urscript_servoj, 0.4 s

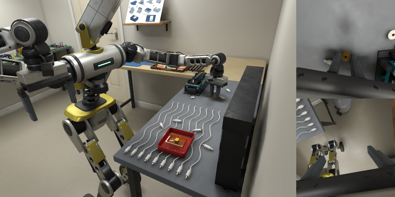R joints 3 113 25 118 -55 101 -143, 297 -337 258, 0 0 -100, 0 -100 0, 110. L joints 54 56 -42 77 -113 101 88, 484 433 20, 0 0 -100, -98 21 0, 24. Torso joints 339. Base. Camera 825 -531 510, -59 68 -45, 78 63 -7
servoj([0.0490, 1.9802, 0.4419, 2.0668, -0.9669, 1.7665, -2.5001]) # right
rq_move(0) # right
servoj([0.9413, 0.9833, -0.7311, 1.3373, -1.9715, 1.7647, 1.5342]) # left
rq_move(200) # left
set_torso([0.339])
set_base([0.000, 0.000, 0.0000])

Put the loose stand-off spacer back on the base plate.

servoj([0.0493, 1.9775, 0.4401, 2.0696, -0.9696, 1.7652, -2.4989]) # right
servoj([0.9524, 1.1496, -0.6876, 1.5628, -1.8278, 1.8674, 2.1187]) # left
rq_move(208) # left
set_torso([0.340])
set_base([0.000, 0.000, -0.0001])
